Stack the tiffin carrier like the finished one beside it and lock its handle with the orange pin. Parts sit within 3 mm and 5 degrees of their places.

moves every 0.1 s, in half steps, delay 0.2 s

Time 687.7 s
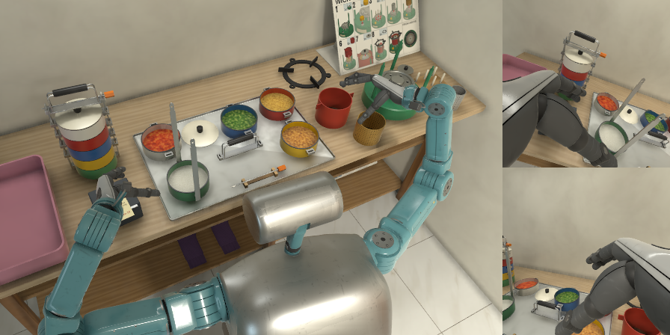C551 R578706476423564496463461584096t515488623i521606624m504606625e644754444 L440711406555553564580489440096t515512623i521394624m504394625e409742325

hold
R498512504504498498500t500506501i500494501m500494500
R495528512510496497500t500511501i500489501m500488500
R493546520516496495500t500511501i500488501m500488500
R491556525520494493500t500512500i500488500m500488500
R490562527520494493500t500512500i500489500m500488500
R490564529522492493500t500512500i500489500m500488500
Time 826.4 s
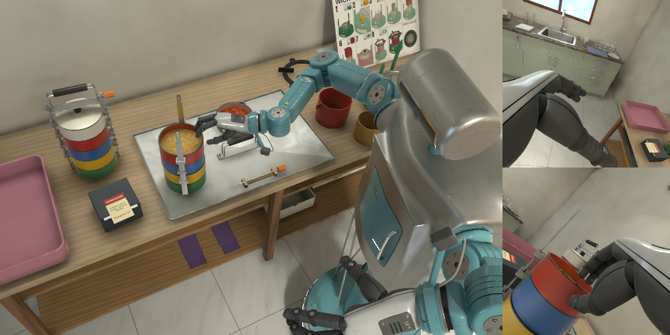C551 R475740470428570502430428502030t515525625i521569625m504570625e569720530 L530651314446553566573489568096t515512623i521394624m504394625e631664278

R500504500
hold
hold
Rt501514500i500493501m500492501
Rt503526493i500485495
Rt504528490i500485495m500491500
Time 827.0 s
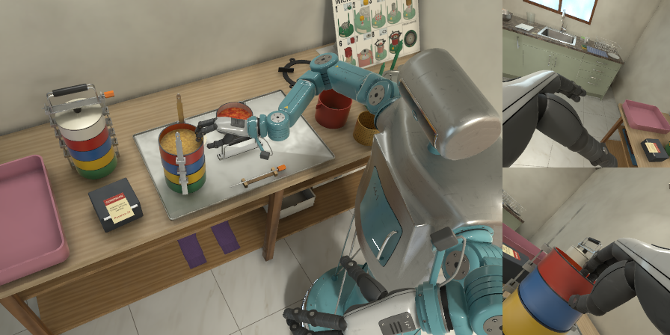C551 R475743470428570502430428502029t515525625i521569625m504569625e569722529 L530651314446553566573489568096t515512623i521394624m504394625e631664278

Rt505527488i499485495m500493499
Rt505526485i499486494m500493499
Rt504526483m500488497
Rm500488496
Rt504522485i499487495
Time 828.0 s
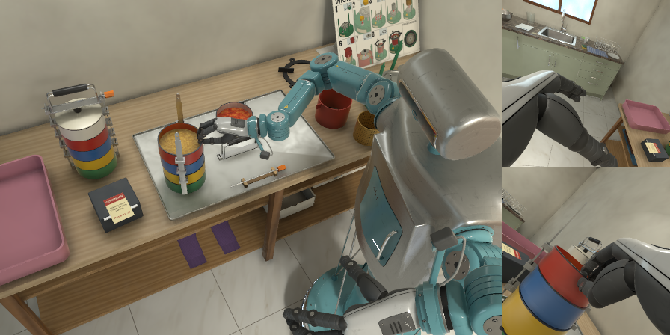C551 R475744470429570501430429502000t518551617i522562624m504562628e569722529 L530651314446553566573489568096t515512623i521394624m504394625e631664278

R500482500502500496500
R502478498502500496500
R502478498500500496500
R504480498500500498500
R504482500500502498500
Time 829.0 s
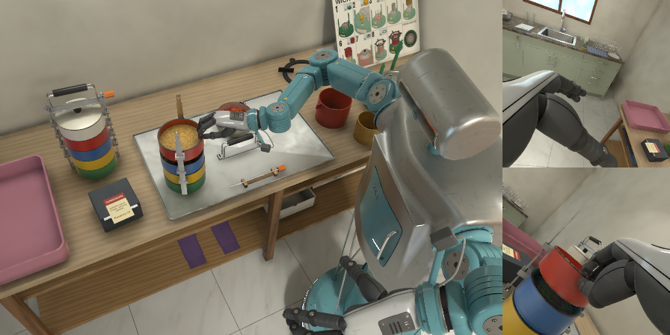C551 R476738470433575502425433502000t518550617i522562624m504562628e568719530 L530651314446553565573489568096t515512623i521394624m504394625e631664278

R500438500
R502432500e490472505
R502430500
R502430500
R500428500
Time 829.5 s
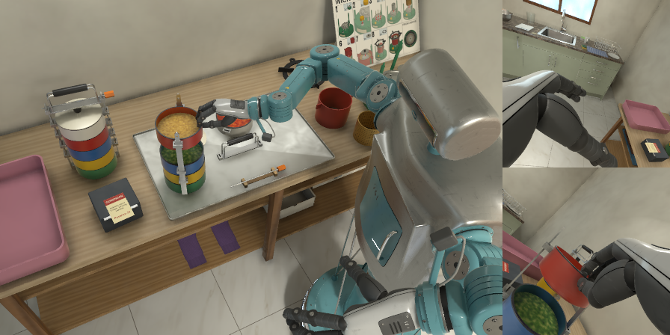C551 R476725470431573502427431501000t518550617i522562624m504562628e567714531 L530651314446553565573489568096t515512623i521394624m504394625e631664278

R500430498
R500434498
R500436500
R502450500
R502466500
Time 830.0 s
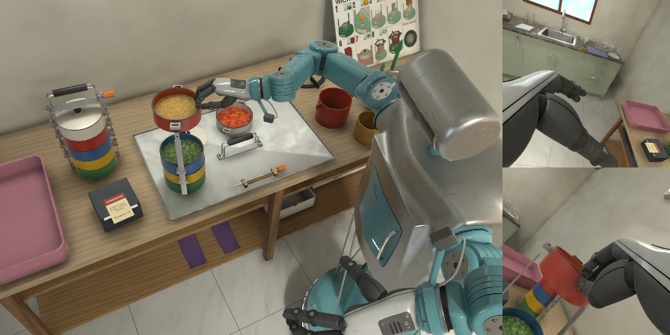C551 R476707470432573502427431501000t519550617i522562624m504562628e563710530 L530651314446553565573489568096t515512623i521394624m504394625e631664278

R500484500
hold
hold
hold
R487488513500504502500
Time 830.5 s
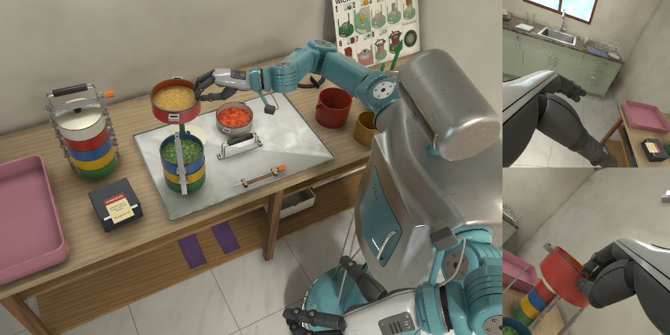C551 R476701470431573502427431501000t519550617i522562624m504562628e561708529 L530651314446553565573489568096t515512623i521394624m504394625e631664278

R470480528500508502500
R451474543500512502500e485492491
R435476556500514502500e481492487
R426488563500516502500e481500487
R428510565500514502500
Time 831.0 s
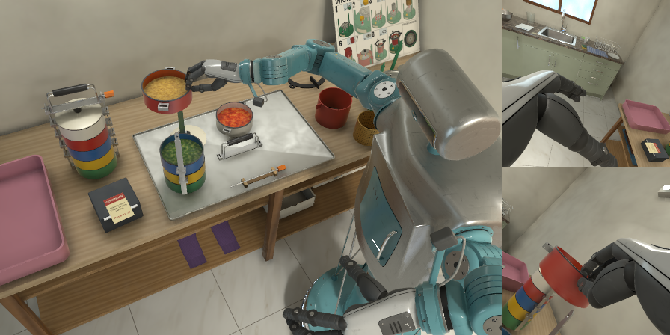C551 R468697477432573507427432506000t519550617i522562624m504561628e559708528 L530651314446553565573489568096t515512623i521394624m504394625e631664278

R446540565500514502500
R470564566500514502500
R502578562500512502500
R527580554500510504500
R545580547502510502500
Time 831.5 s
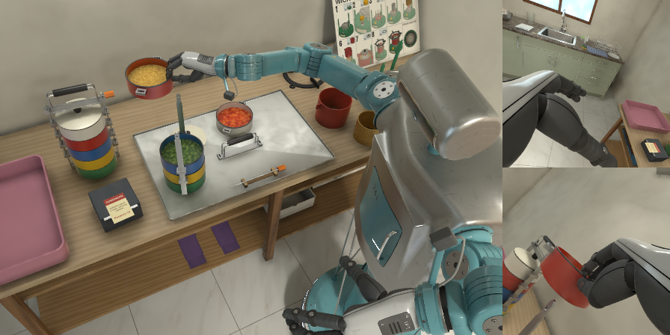C551 R454706495434573515429432516000t519550617i522562624m504561628e558710527 L530651314446553566573489568096t515512623i521394624m504394625e631664278

R557576543502510502500
R565572540500508502500
R571568540500506500500
R574564538500506500500
R576562535500508500500
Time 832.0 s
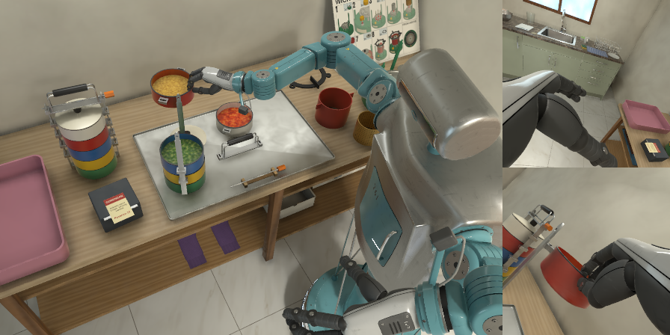C551 R468728508434572521431431521000t519550617i522562624m504561628e574706536 L530651314446553566573489568096t515512623i521394624m504394625e631664278

R578560533500508500500
R582558535500506502500
R584556535500506502500
R584554533500506500500e520470501
R580550531500506500500
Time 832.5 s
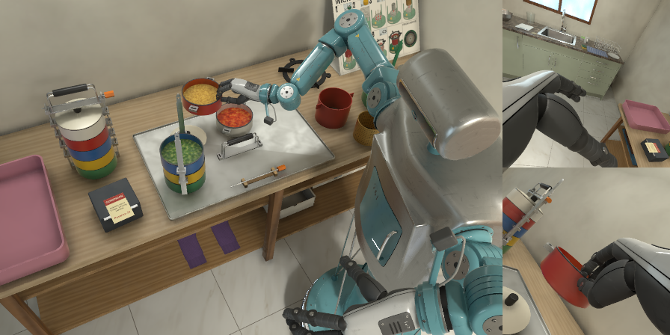C551 R489744517436572525432431525000t519550617i522562624m504561628e585690539 L530651314446553566573489568096t515512623i521394624m504394625e631664278

R576546529500506502500
R566542524500506502500
R551534517
R535526512
R520518507
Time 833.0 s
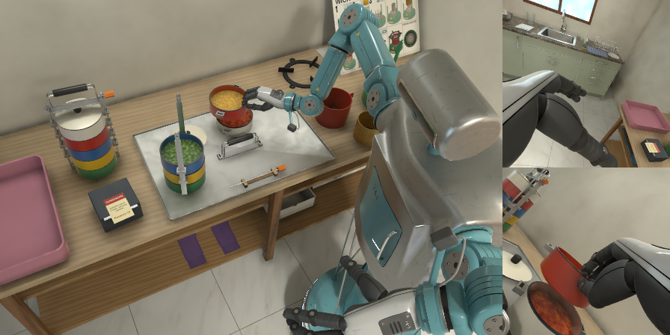C551 R509757524437573527433431528000t519550617i522562624m504561628e588685539 L530651314446553566573489568096t515512623i521394624m504394625e631664278

R510508503
hold
R500498500
hold
R500500498
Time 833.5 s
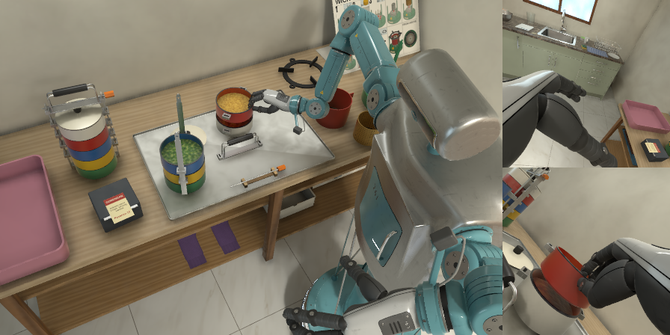C551 R513761526437573527433431528000t519550617i522562624m504561628e588685539 L530651314446553565573489568096t515512623i521394624m504394625e631664278

R500508498500500500500
R500516498500498500500
R500518500
R500516500502498500500
R500512500
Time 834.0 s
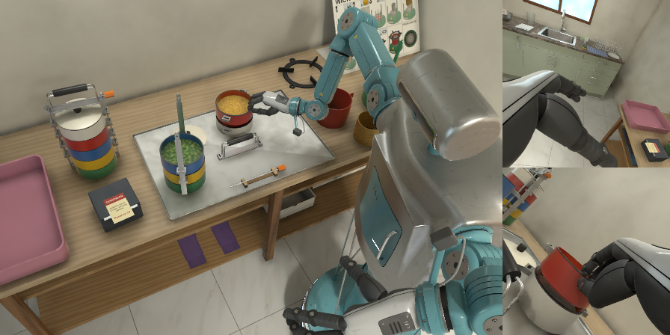C551 R513763525437573526432432528000t519550617i522562624m504561628e588687539 L530651314446553565573489568096t515512623i521394624m504394625e631664278

R500510500500500502500
hold
R502502500
hold
hold
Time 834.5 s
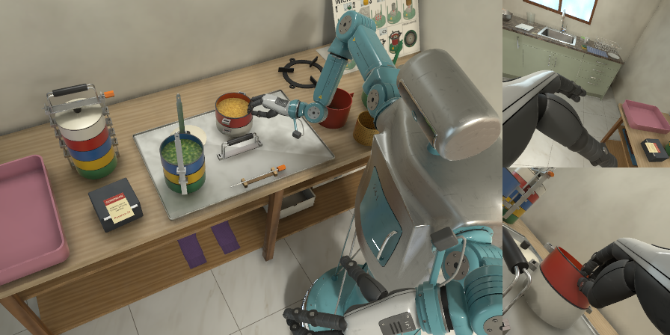C551 R513766525437573526432432527000t519551617i523562624m504561628e587690540 L530651314446553565573489568096t515512623i521394624m504394625e631664278

R500502500500500500500t501509495i499493498m500494498
Rt500499500i500499500m500499500
Ri500501500m500501500
R500502500500500500500t500498501i500501500m500502500
Rt500498500i500501499m500502499
R500498500t500495501i500502500m500503499
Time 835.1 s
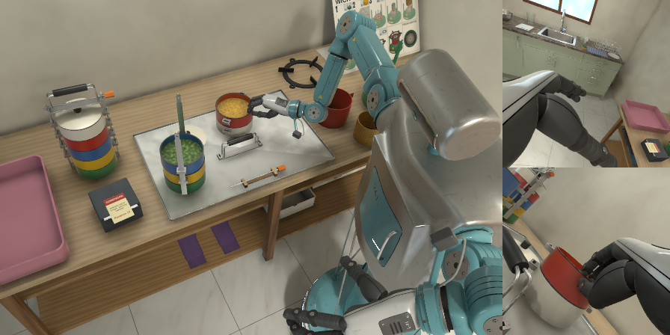C551 R513766525437573526432432527000t519550617i523564625m504563629e587690540 L530651314446553566573489568096t515512623i521394624m504394625e631664278

R500480500t498481505i500510500m500509498
R498460496t497477507i499511501m500507498
R491460477500498500500t497482505i499507500m501504498
R481472453500494502500t498491503i499500501m501500499
R469486426500492502500t499496501i499496500
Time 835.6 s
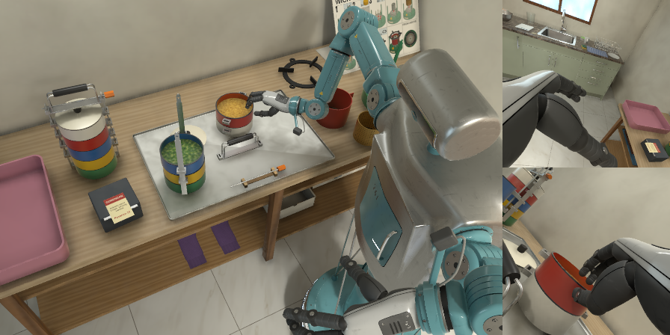C551 R513761524438574526432432527027t516531622i522574625m504571626e588686539 L530651314446553566573489568096t515512623i521394624m504394625e631664278

R462496406500492502500i500495500m500499500
R458500398500492500500i500496500
R456500397500492500500
R454496397500490502500
R452494399500490502500
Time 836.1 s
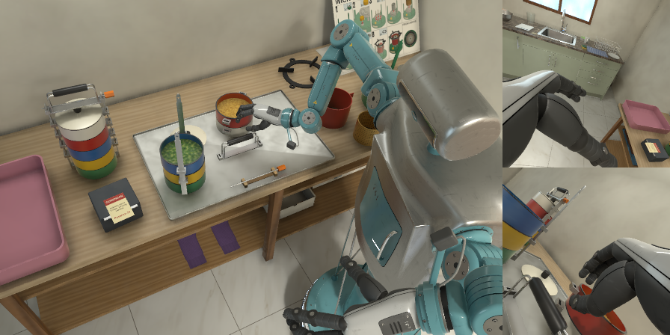C551 R503758502436573522430432523030t515525624i521570625m504570625e584698539 L530651314446553565573489568096t515512623i521394624m504394625e631664278

R446488405500488502500
R443478413500484504500
R438460442500480504500
R438448470500478504500
R441450482498478504500e482470503
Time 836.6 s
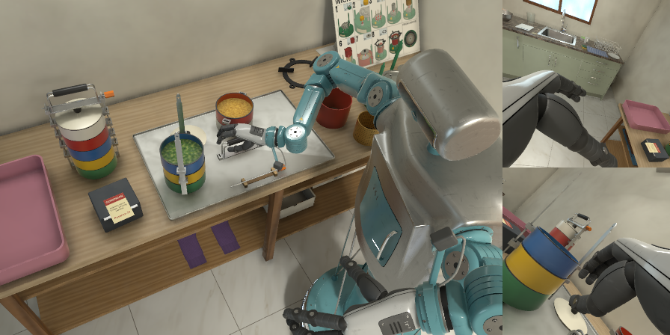C551 R489755477432572515430430514030t515525624i521569625m504570625e573722531 L530651314446553565573489568096t515512623i521394624m504394625e631664278

R449462483498480502500e484478501
R465478482500486502500
R479490483500492502500
R489496491
R496498498500498500500
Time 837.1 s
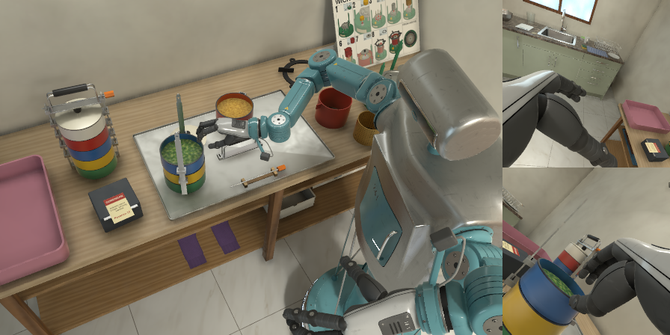C551 R475745471429570503430429503030t515525624i521569625m504570625e568719530 L530651314446553566573489568096t515512623i521394624m504394625e631664278

hold
hold
R500516500
R500530502
R500538502
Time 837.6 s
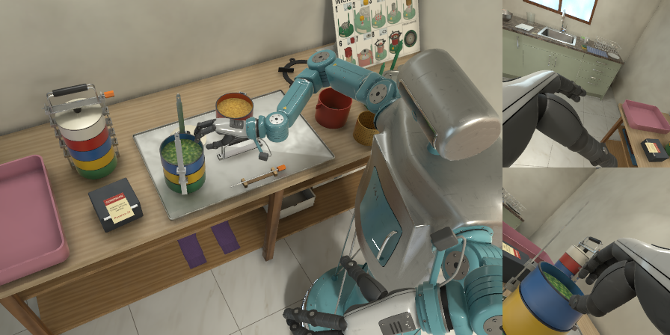C551 R474744470429570503430428502030t515525624i521569625m504570625e567719529 L530651314446553565573489568096t515512623i521394624m504394625e631664278

R502540500
R502532500
R500522500
R500510500
R500504500
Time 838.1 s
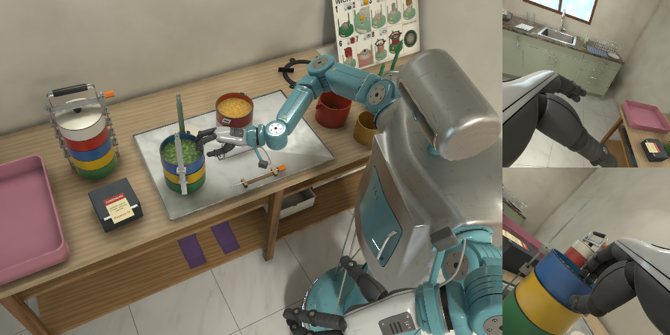C551 R475754470429570503430429502030t515525624i521569625m504570625e568723528 L530651314446553566573489568096t515512623i521394624m504394625e631664278

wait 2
Rt501512501i500493501m500492501
Rt503523495i500485496
Rt504527491i500485495m500491500
Rt505528488i499485495m500493499
Rt505526485i499486494m500494499
